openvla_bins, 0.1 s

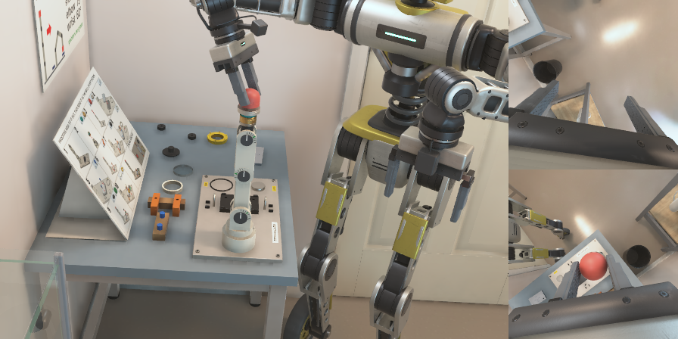R -10 -153 1309, 31 90 31, -43 43 -79, 43. L 290 55 1089, -8 86 51, 83 34 -44, 110. Base. Camera 936, 8 -86 -51

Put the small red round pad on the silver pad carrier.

128 129 129 128 128 128 69 128 128 128 128 128 128 255 128 128 128
